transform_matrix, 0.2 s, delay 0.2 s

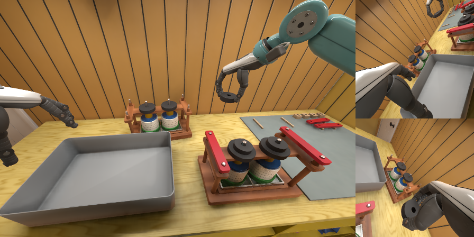R 541 -241 305, 0 1 -100, 86 51 0, 45, tips 15 14 125, 21 74 126, 4 75 125. L 403 238 303, 1 0 -100, -89 45 -1, 94, tips 15 8 124, 21 -101 126, 4 -101 126. Base. Head -8 36. Camera 187 -14 483, 80 -11 -59, -14 -99 0
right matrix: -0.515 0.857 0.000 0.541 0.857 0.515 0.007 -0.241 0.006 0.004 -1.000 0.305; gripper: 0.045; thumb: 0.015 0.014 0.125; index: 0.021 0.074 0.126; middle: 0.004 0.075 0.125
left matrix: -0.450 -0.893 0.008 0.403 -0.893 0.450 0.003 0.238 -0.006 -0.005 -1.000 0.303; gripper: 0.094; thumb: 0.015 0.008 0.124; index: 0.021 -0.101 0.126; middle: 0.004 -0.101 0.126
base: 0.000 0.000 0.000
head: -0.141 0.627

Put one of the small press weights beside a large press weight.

right matrix: -0.515 0.857 0.001 0.541 0.857 0.515 0.004 -0.239 0.003 0.003 -1.000 0.307; gripper: 0.030; thumb: 0.016 0.034 0.122; index: 0.020 0.061 0.123; middle: 0.004 0.069 0.124
left matrix: -0.450 -0.893 0.008 0.402 -0.893 0.450 0.000 0.240 -0.004 -0.007 -1.000 0.303
base: 0.002 0.038 0.196
